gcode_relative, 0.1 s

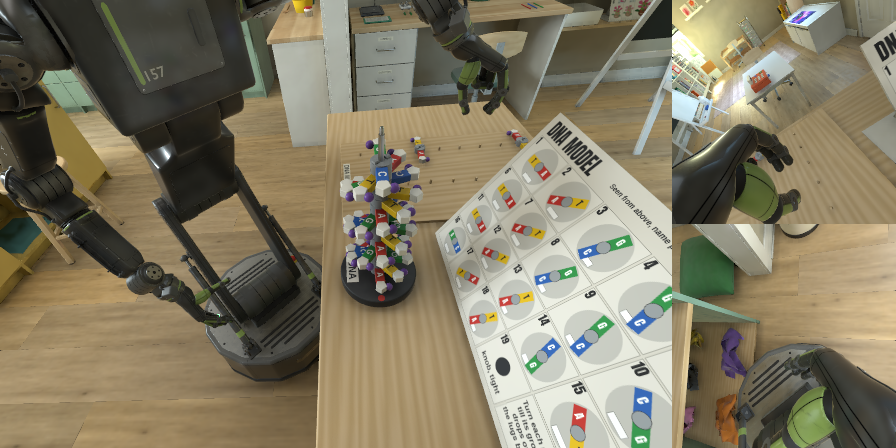R 120 -143 546, 10 87 -48, 43 -47 -77, 96, tips 15 -12 123, 21 106 124, 4 106 125, -13 107 122, -28 104 102. L 460 426 1001, 8 -4 -100, -70 -71 -3, 29, tips 15 -25 124, 24 -69 125, 6 -69 126, -10 -40 66, -22 -39 59. Base. Camera 713 -194 1307, -54 45 -71, 69 71 -8

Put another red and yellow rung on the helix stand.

T2 G91 G1 X1.4 Y21.2 Z-9.3 A0.0 B0.0 C0.0 S29.5
